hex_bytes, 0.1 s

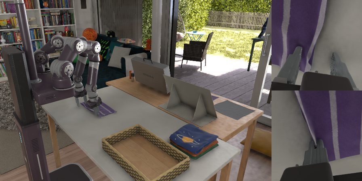R -291 783 1471, 9 98 15, 77 -17 61, 3. L -440 778 1627, 5 100 5, -77 7 -63, 56. Base. Camera 1602, 0 38 93, 100 0 0

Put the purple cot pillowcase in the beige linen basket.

800800800800800800FFF7FE7D77F3800800800677800800800
